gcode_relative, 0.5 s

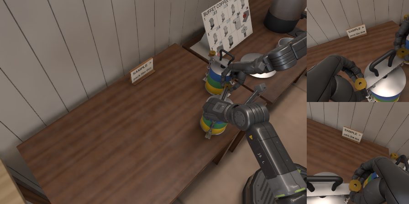R 607 85 191, 9 33 -94, 96 -26 0, 21, tips 15 28 124, 25 64 126, 6 63 125, -10 41 57, -22 40 52. L 584 229 191, -3 -34 -94, -100 6 1, 21, tips 16 -27 124, 24 -64 126, 6 -63 125, -9 -41 58, -21 -41 52. Base. Camera 506 729 883, 35 -47 -81, -81 -58 -1

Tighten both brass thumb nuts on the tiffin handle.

T1 G91 G1 X-0.9 Y1.8 Z0.2 A-0.1 B-0.5 C-35.1 S6.1
T1 M100 (ring) -0.8 1.6 -1.7
T2 G91 G1 X2.1 Y0.3 Z0.1 A-0.2 B-0.4 C-35.3 S6.6
T2 M100 (thumb) -1.0 0.4 -0.8
T2 M100 (index) 0.2 1.2 -0.7
T2 M100 (ring) -1.0 -0.7 -0.7
T2 M100 (little) -0.3 -1.1 -1.2
